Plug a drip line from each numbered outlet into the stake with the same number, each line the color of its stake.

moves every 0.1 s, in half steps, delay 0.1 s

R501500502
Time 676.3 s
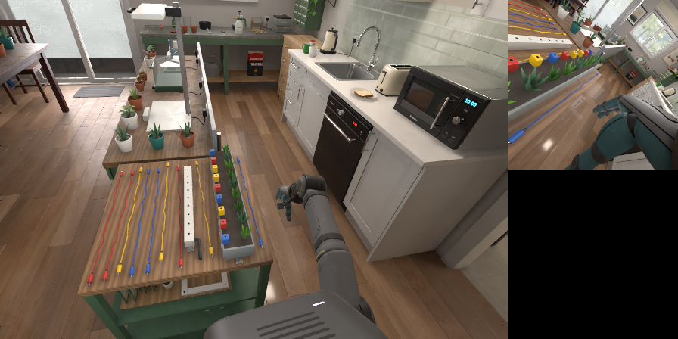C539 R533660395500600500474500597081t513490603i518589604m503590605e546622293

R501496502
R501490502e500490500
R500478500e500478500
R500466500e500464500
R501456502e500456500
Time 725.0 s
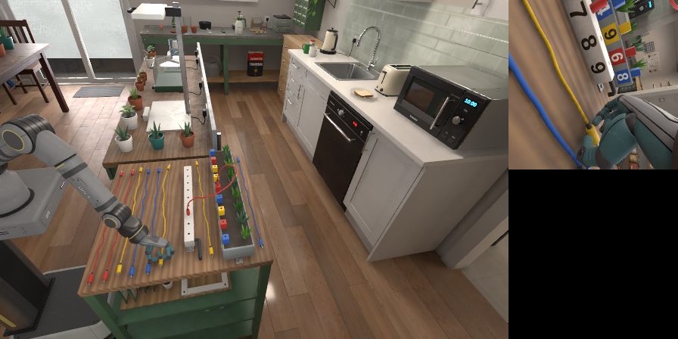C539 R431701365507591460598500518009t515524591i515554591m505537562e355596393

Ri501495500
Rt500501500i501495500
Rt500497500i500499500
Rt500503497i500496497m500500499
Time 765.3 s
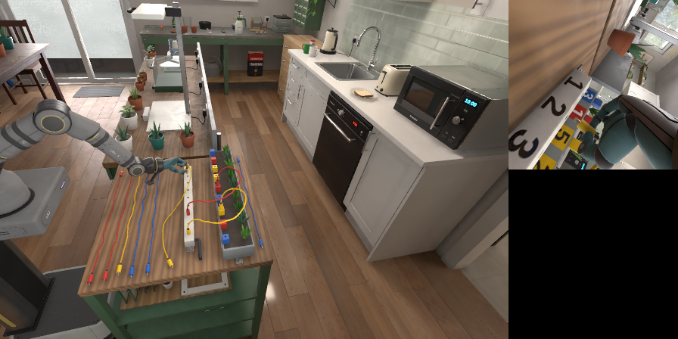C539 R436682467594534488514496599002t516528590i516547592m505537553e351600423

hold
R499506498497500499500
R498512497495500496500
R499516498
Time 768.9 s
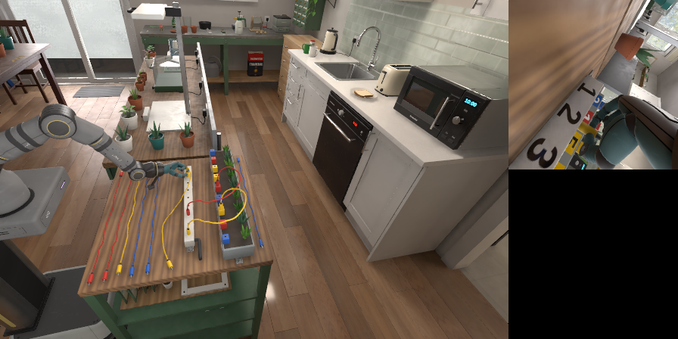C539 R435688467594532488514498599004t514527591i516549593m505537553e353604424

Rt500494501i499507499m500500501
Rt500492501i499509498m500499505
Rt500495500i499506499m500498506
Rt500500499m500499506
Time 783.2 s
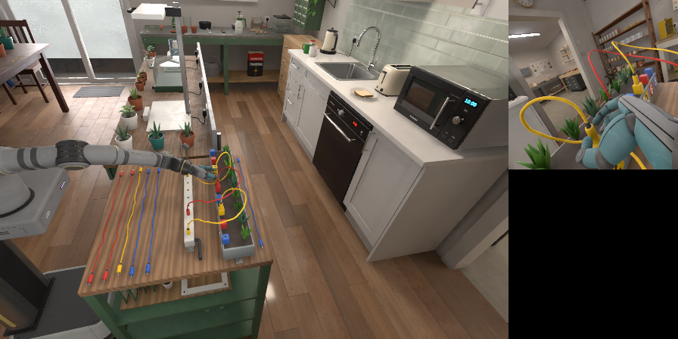C539 R469676456579538549553499415013t514522590i514557592m505536562e363626411

R437466468494490502500e497418432
R414458466485474506500
R402462477473458511500
R400474491469448514500
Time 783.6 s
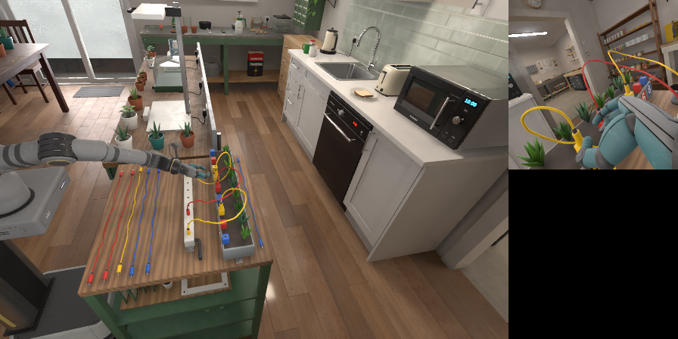C539 R458670451574542554560496420013t514522590i514557592m505536562e362614401

R402488506465446516500
R406500518464444518500
R405508528462444516500
R404516536462442516500
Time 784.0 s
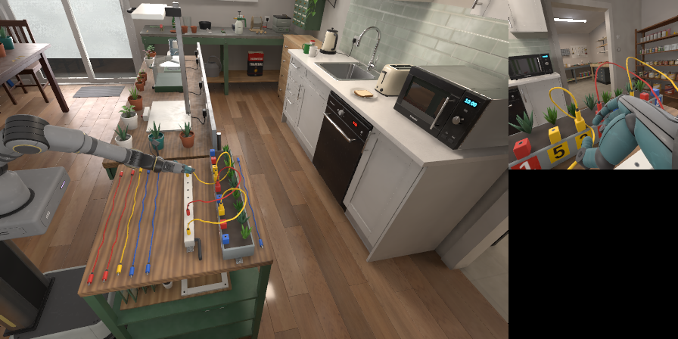C539 R440668453550560563583488446013t514522590i514557592m505536562e355597392

R401524543465442516500
R398532550465442516500
R396540557465444516500
R395550562464444518500
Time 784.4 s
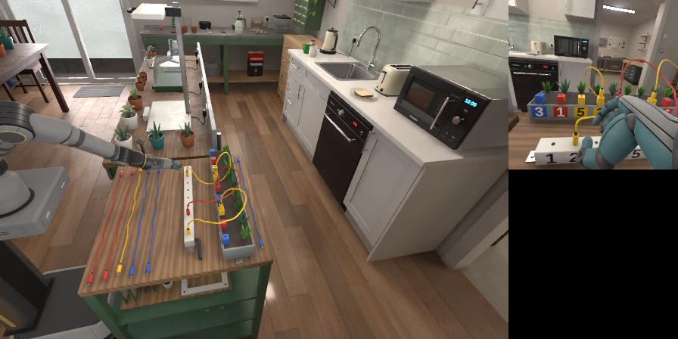C539 R421674460522577560597488480013t514522590i514557592m505536562e350588392

R400558563465446516500
R406566561469448514500
R424566549475458512500
R448562533481472508500
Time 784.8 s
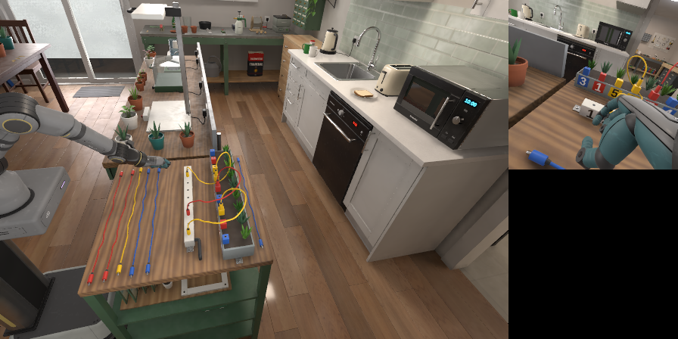C539 R403685471497589546599496515013t514522590i514557592m505536562e348586401

R472544519491486504500
R488524508
hold
hold
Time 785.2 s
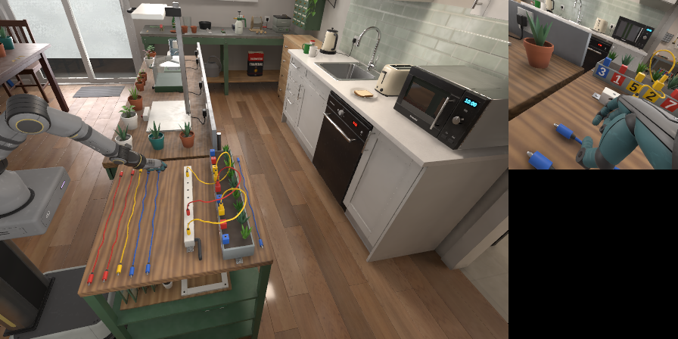C539 R398692474490591540597500524013t514522590i514557592m505536562e350589406

hold
R498502508
R495506518
R493514529500502500500
R491522533
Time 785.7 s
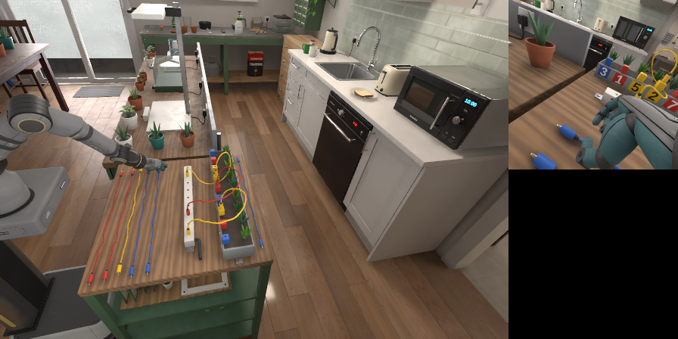C539 R397693476490591540597500523013t514522590i514557592m505536562e350590407

R491532530500502500500
R495538521500502500500
R498534511
R499526506e516524502
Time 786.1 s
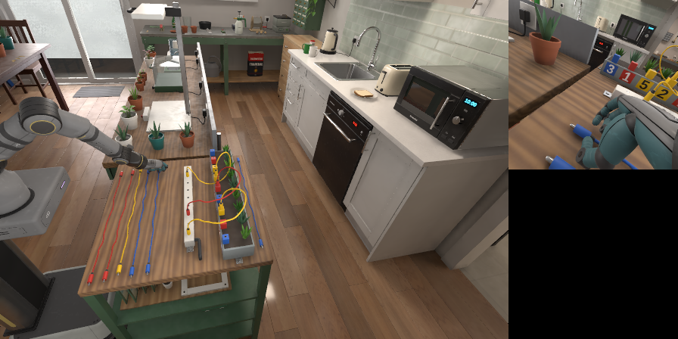C539 R396699481491591540597500522013t514522590i514557592m505536562e352594412

R499514503
R500506500
hold
hold
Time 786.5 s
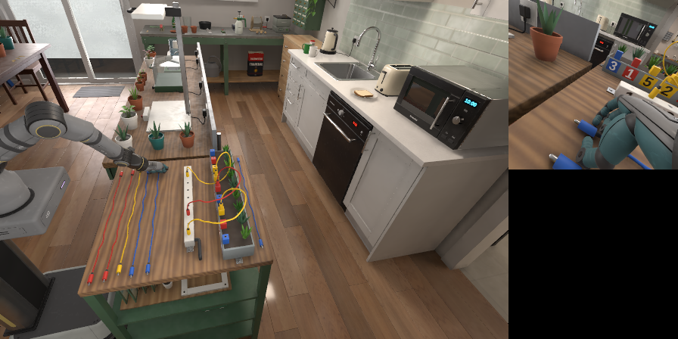C539 R396701482491591540598500522013t514522590i514557592m505536562e354597413

hold
hold
Rt500505500i500495500
hold
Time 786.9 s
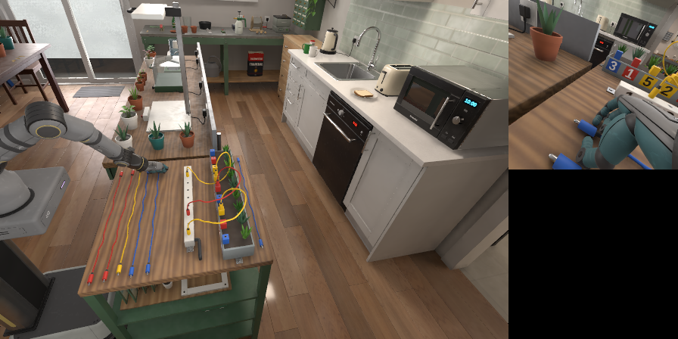C539 R396701482491591540598500522013t514522590i514557592m505536562e354597413

Ri501495500
Ri501494500
Ri501495500
Rt500501500i500494500
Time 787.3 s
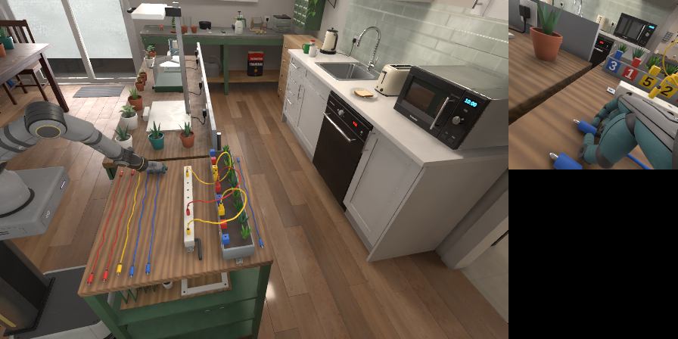C539 R396701482491591540598500522004t514526590i515550592m505536562e354597413

Rt500500499i500497498
Rt501506496i501493495m500500498
Rt502512494i503489492m500500497
Rt502513494i503489493
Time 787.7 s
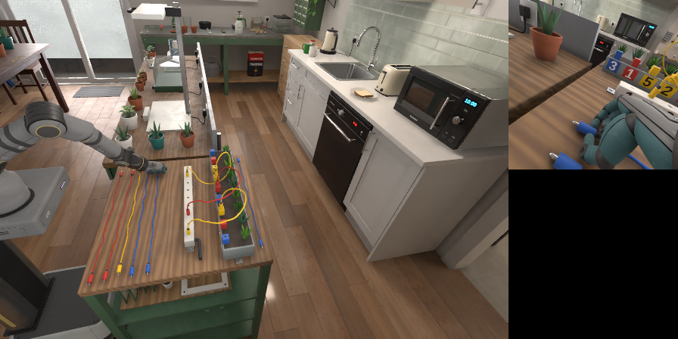C539 R396701482491591540598500522003t514527589i515547591m505536561e354597413

R502482499t502514494i503488493m500500497
R502454499
R505416497499498498500i503487493m500500497
R510384493497496495500
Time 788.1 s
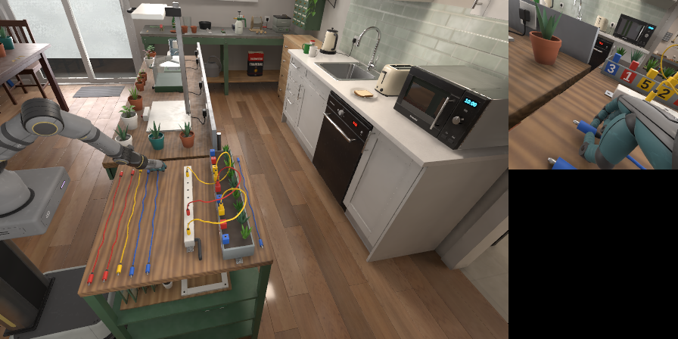C539 R396697482491591540598500522002t515528590i515547591m506537558e352595413

R518368488493488486500
R528364484484480472500m500500498
R531378479479470461500
R534396479474466455500
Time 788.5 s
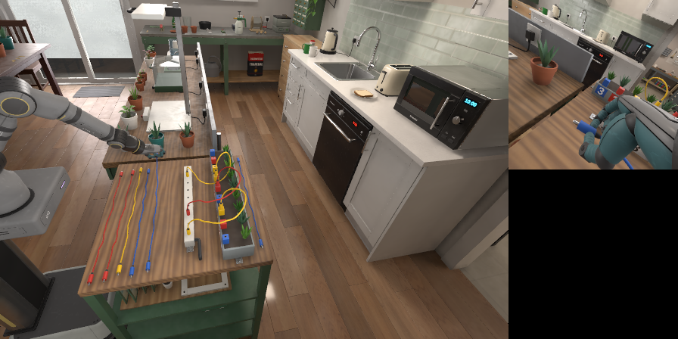C539 R399675480498594534595491530002t515528590i515547591m506537555e340581412

R537420477473464453500m500501498
R539438476473464453500
R539450476475462452500
R539462476475462452500
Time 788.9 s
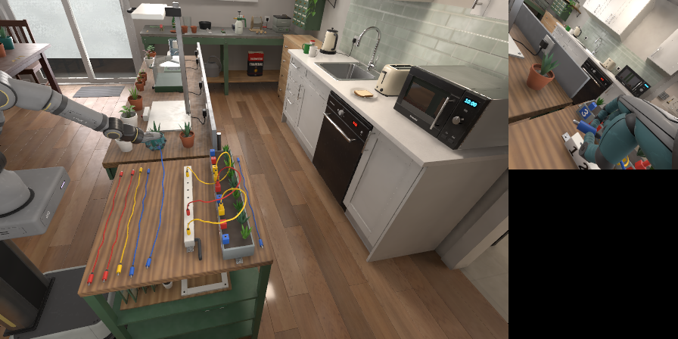C539 R407661475520596520580472553002t515528590i515547591m506538553e332574410

R537470477475462452500
R537480477475464452500
R538488474475464452500
R538494474475464452500
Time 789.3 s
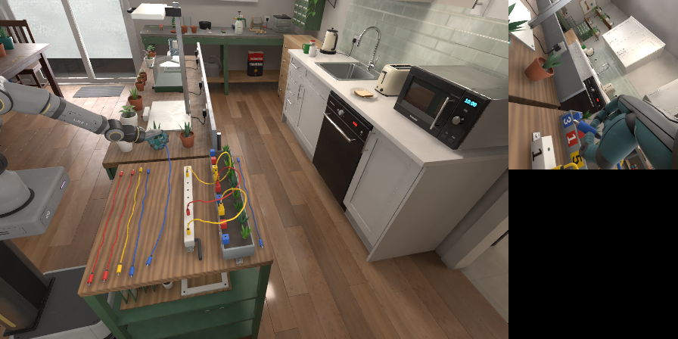C539 R414655471544589512555462574002t515528590i515547591m506538553e334575403

R538500474472464451500
R538506474472464451500
R540514473473462453500e540532466
R541520472475462452500e543538464
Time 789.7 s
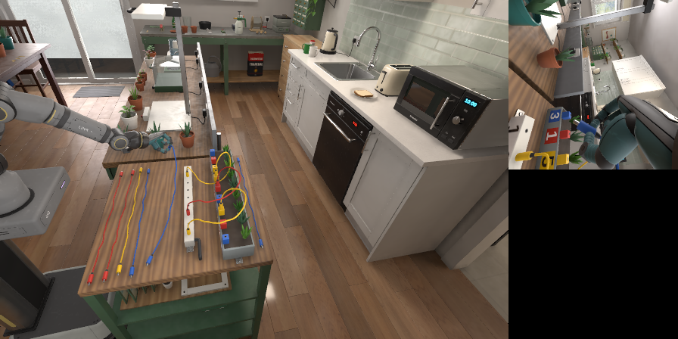C539 R421655467566574511526464590002t515528590i515547591m506538553e339577399

R540528470475462452500e544542468
R540534470475464452500e544546475
R541544472475464452500
R541556472475464452500
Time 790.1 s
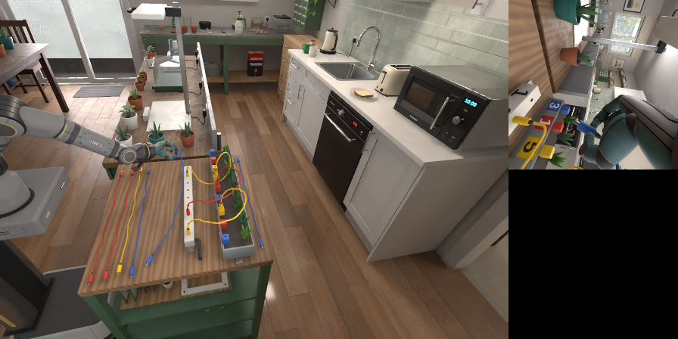C539 R429659462582555518495476597002t515528590i515547591m506538553e346584393

R539572471475466456500
R535588474479474466500
R528592481487482477500
R518582488
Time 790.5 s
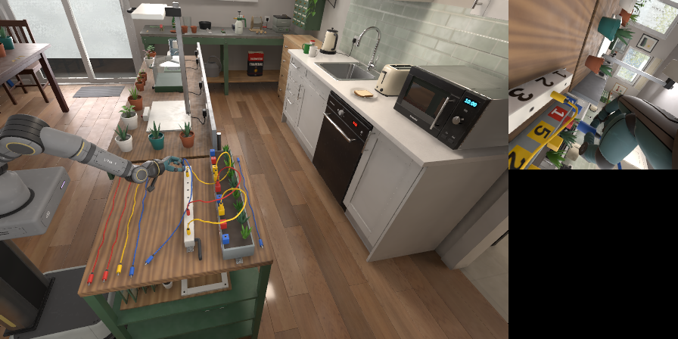C539 R436672458589536528473494596002t515528590i515547591m506538553e355596391

R508556494
R502528496
hold
hold
